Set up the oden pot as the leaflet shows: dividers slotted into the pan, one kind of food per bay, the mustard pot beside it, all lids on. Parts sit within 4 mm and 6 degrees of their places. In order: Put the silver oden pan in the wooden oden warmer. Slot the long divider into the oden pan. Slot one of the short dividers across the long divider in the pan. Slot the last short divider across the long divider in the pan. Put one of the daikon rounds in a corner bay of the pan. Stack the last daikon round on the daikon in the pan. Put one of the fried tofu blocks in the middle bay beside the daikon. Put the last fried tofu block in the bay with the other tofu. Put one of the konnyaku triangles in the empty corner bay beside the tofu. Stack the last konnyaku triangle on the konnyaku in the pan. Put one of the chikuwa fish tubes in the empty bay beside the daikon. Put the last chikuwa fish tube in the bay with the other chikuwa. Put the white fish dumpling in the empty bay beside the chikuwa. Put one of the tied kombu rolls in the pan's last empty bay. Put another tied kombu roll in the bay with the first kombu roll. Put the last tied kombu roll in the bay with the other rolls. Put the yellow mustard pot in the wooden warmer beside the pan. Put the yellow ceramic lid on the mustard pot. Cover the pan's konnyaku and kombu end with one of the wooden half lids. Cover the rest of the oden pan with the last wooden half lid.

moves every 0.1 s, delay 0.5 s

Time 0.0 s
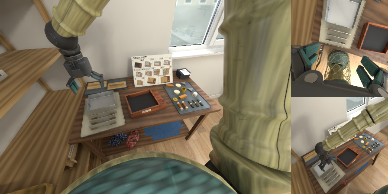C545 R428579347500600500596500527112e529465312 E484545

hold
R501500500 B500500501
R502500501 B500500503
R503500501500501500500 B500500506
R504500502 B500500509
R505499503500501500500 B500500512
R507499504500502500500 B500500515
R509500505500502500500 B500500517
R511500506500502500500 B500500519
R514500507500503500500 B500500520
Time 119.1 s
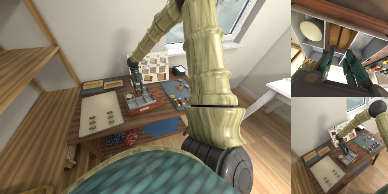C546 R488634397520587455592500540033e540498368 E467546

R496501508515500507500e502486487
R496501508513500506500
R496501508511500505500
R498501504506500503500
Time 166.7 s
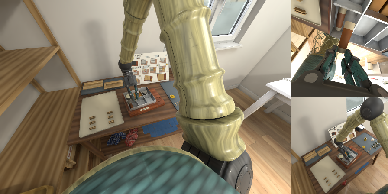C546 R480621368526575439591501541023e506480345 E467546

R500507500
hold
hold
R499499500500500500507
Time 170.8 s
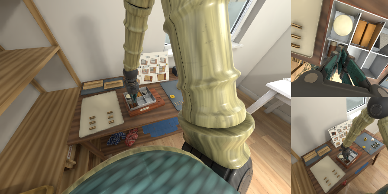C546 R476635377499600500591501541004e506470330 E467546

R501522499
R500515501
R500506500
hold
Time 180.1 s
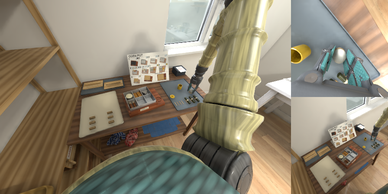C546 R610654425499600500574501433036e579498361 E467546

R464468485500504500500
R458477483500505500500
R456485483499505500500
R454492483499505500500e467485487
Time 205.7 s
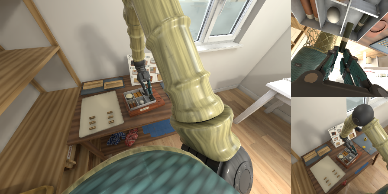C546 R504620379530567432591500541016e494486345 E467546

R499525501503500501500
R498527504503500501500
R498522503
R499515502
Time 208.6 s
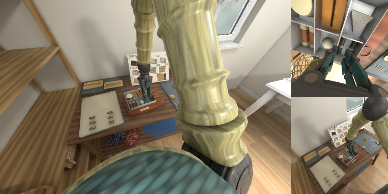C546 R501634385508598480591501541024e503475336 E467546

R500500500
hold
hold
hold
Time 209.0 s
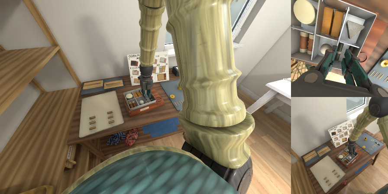C546 R500634387501600499591500541024e509470332 E467546

R502493500500500500506
R508486501
R522487503
R536493506499501500500
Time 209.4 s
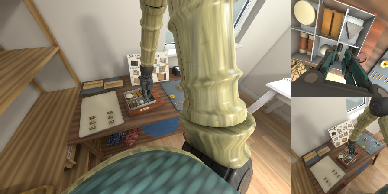C546 R500634388500600500591500541024e510470332 E467546

R545498508497501499500
R550500509497501499500
R551500509497502499500
R552500508497502498500
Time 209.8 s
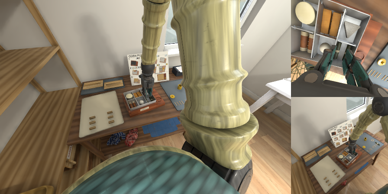C546 R503631388500600500591500541030e512468330 E467546

R552501508497502498500
R552501509497502498500e522505511
R553500509497502498500e521506511
R552500509497502498500
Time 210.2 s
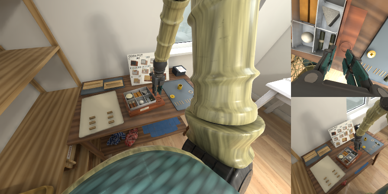C546 R524630391500600496592501539030e525467333 E467546

R553501509497502498500
R553501509497502498500
R552500508497501498500
R552500509497501498500
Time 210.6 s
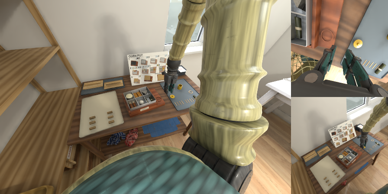C546 R547630395502600491593502536030e538469337 E467546

R552500509497502497500
R552501509497502497500
R552501509497502498500
R551503509497502498500
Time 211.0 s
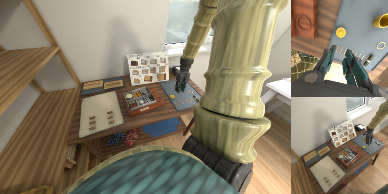C546 R571631399503599487594502533030e551472342 E467546

R543512507498501498500
R533521506
R518522504500500499500
R507517501500500499500
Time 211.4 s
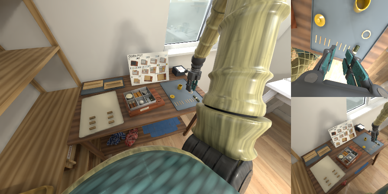C546 R595631402505598482595501531030e562477346 E467546

R500508499
hold
hold
hold
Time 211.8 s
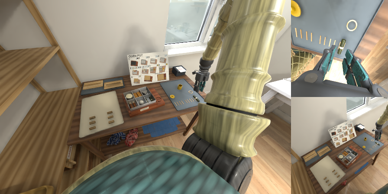C546 R612638405505597478596501529030e573485351 E467546

hold
hold
R500501500
R499500500
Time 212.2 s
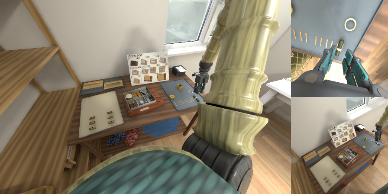C546 R613641405506597478596500529030e573488354 E467546

hold
hold
hold
R500509499
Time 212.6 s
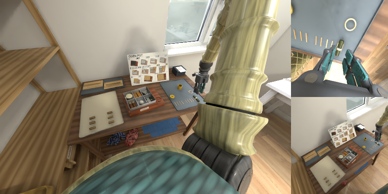C546 R613641405506597478596500529030e574488354 E467546

R499519499500501500500
R500526499
R500528499
R500522499
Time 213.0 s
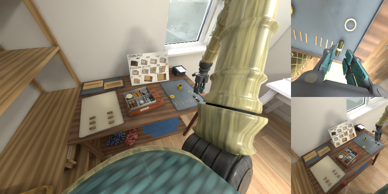C546 R613641406506597478596500529030e574488355 E467546

R499514499
R499506500
hold
hold
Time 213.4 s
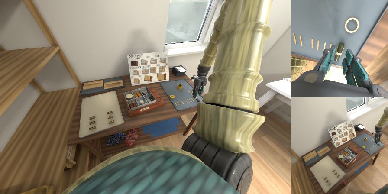C546 R613651405506597478596501528030e575493358 E467546

hold
hold
hold
R499498499
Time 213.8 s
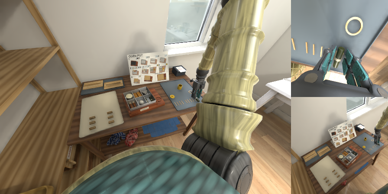C546 R613656405506597478596500528030e577498362 E467546

hold
R499498499
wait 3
R499499499500500500484
hold
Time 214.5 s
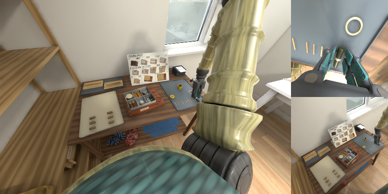C546 R613656405506597478596500528030e577498362 E467546

hold
hold
R500496500
R500487500
R498476499
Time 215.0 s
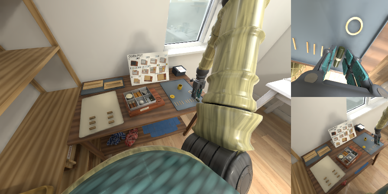C546 R613656405506597478596500528027e577497362 E467546

R496464498
R491456497
R481453497501499500500
R471457496502498501500
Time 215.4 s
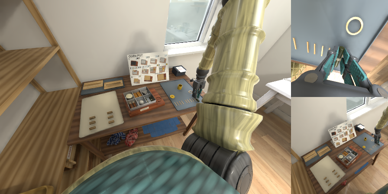C546 R613655405506597478596500528016e576497361 E467546

R462465494502498501500
R456474493502499501500
R452482493502499501500
R449488492502498501500
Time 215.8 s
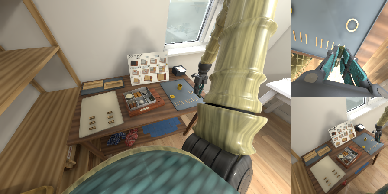C546 R611641405506598479596500528016e572487354 E467546

R448493491502498501500
R447497492502498502500
R447499492502498502500
R448500492502498501500
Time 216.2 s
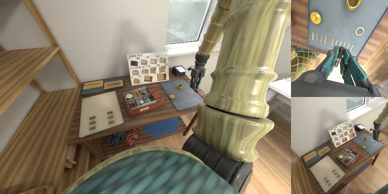C546 R595625403505598483595500531016e562474343 E467546

R447500492502498501500
R446500492502499502500e473496491
R447501491502498502500
R448501492503498502500
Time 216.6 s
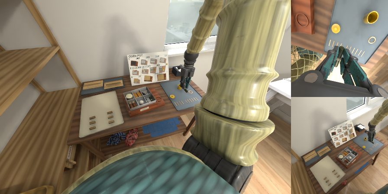C546 R572621399505599486594500533016e550468337 E467546

R447500492502498502500
R447500492502498501500
R447501492502499501500
R451505492502499502500
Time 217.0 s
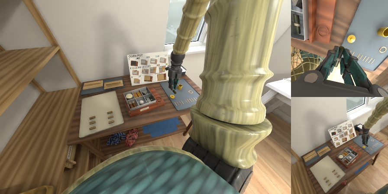C546 R551621396504599489593500536016e537466332 E467546

R457512494502499502500
R469517496
R483518498
R494514499
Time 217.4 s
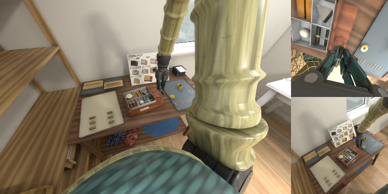C546 R528622393503600493592500539016e523465328 E467546

R499507500
hold
hold
R501508500
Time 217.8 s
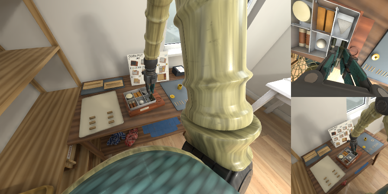C546 R508625390502600496592500540016e512467328 E467546

R502517500501499500500
R501525500
R500527500
R500522499
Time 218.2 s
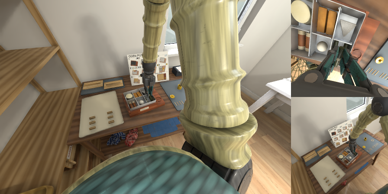C546 R505630390502600496592500540016e512469331 E467546

R500514499501500501500
R500506499
hold
hold
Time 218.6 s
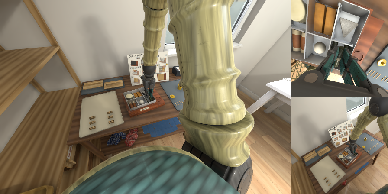C546 R505637390502600496591500541016e511472336 E467546

R500500500500500500508
hold
hold
hold
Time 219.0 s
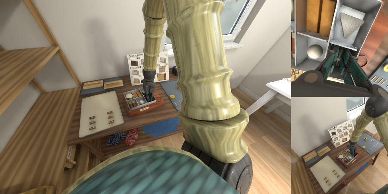C546 R505644389501600497591500541016e512476342 E467546

R499495500
R500488500
R501478500
R501467500
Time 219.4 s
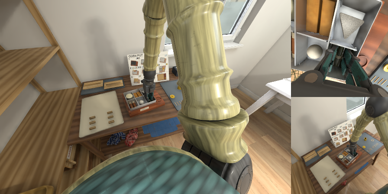C546 R505644390501600497591500541024e512477342 E467546

R510469506500504499500
R526481516500510499500e508494494
R536494524500514500500e512502508
R539501525500516500500
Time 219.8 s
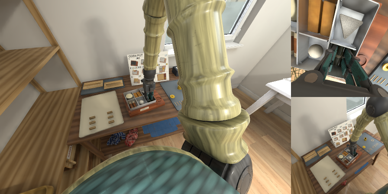C546 R506642390501600497591501541024e512475340 E467546

R538502524500517499500
R537501522501518499500
R537501523501518499500
R537503523501517500500
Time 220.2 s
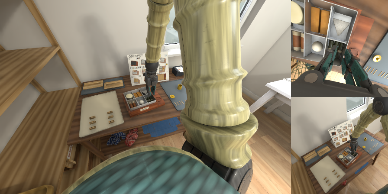C546 R511630393501600498594500534024e516469333 E467546

R537503524501517499500
R537502523501518499500
R537501523501518499500
R537502523501518500500
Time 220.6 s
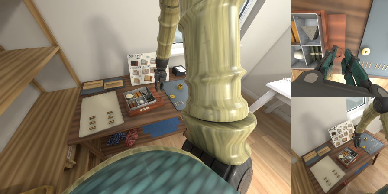C546 R526630403501600497599500512024e521472339 E467546

R537502523501517500500
R537502523501517499500
R537502523501518499500
R537502523501518500500e508517517
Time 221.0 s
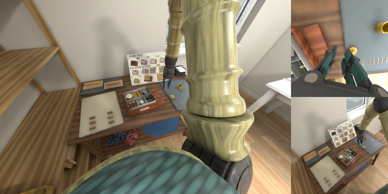C546 R545632414500600498598499481024e527476346 E467546

R537502523501515500500e509517517
R536501523501511499500
R530501518501507499500
R521501512
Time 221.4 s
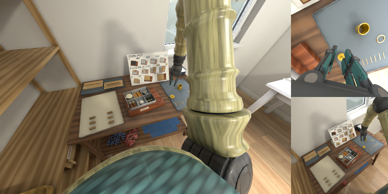C546 R562633424500600498590500455024e532482354 E467546

R511500507501501500500
hold
R500499499
hold
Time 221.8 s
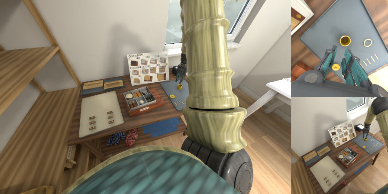C546 R579633435500600499577500436024e537490361 E467546

hold
R500503500500500500530
R500506500
R499507499
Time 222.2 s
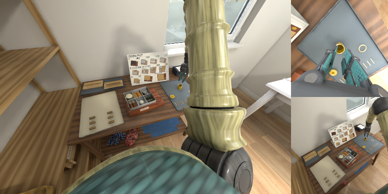C546 R585634439499600500575500434024e541492364 E467546

R499508499
R499514499
R499521499
R500526500
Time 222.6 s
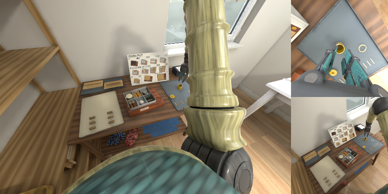C546 R585634439500600500575500434026e541493364 E467546

R500527500
R500521499
R500512499500500499500
R500505499
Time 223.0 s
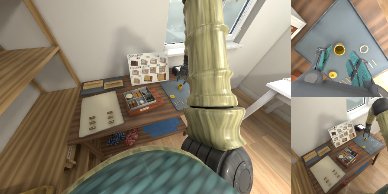C546 R585639439500600500575500434054e542495366 E467546

hold
hold
hold
R499499500500500500480
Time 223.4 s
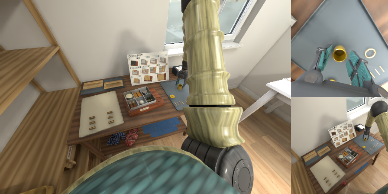C546 R585650438500600500575500434054e544501370 E467546

hold
hold
hold
R500495499
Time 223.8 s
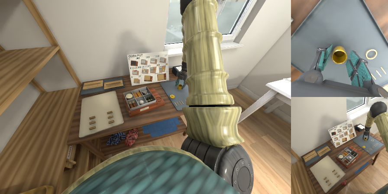C546 R585652438500600500575499434054e544503371 E467546

R500487499500500500494
R499475499
R499464499
R493457495500502500500
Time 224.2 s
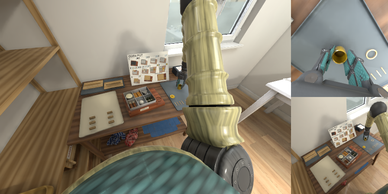C546 R585652439500600499575499434039e544503372 E467546

R485457488500505500500
R475464481500506500500e470474475
R466475474500508500500
R461486470500509500500
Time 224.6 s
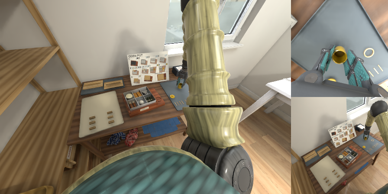C546 R585647438500600500575500434039e543499369 E467546

R459495468499508500500
R459499468499508501500
R458500468499509501500
R458501468499509500500
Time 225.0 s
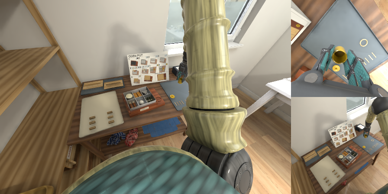C546 R579629434500600500571500429039e534487359 E467546

R458501468500509500500e464493478
R458500468500509501500e466493476
R459501468500508501500
R462504471499507500500
